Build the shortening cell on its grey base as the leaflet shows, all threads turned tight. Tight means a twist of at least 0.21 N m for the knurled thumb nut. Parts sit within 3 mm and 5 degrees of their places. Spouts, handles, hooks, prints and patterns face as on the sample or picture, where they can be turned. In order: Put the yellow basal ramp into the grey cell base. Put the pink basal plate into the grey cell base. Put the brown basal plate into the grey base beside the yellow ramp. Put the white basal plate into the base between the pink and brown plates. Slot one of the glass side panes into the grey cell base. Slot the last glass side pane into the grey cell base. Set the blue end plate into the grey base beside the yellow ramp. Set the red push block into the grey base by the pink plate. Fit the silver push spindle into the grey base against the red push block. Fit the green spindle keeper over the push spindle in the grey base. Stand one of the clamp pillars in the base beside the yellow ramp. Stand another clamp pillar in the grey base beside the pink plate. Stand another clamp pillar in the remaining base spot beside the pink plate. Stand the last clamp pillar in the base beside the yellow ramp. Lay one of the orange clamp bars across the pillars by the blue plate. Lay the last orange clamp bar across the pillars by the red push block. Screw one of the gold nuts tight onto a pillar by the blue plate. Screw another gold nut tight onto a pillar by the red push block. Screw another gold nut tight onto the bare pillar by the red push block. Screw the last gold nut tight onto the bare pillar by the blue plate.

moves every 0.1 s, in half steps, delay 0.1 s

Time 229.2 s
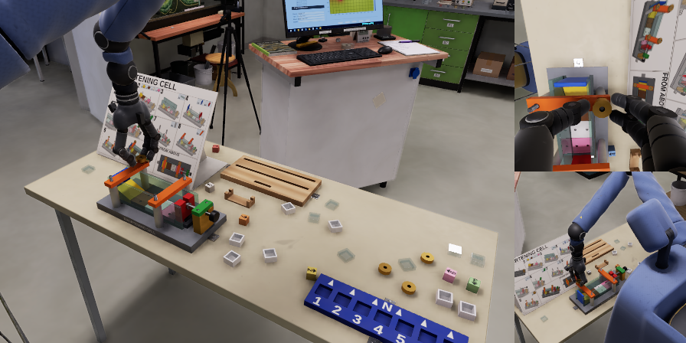C532 R414646504503600502559497581032t500472676i515527678m485527678e475488452

R500498500500502500500t500504501i500495500m500495500
R500498500500504500500
R498498499500506500500t500504500i500495500m500495500
R496498499500506500500t500501500i500499500m500499500
R496498499500506500500t500506498i500496499m500495499
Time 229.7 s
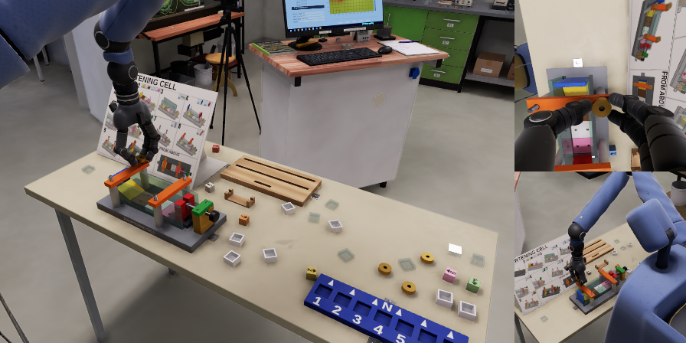C532 R414646504503600502561497579025t500475677i515522678m485523678e476488452

R496496499501510498500t500511496i500492497m500491497
R496496499501526498500t500514495i500490497m500488496
R496498501500546500500i500491497
R497496501500566500500t500513495i500490496m500487495e532546492
R497496501500582500500i500490497
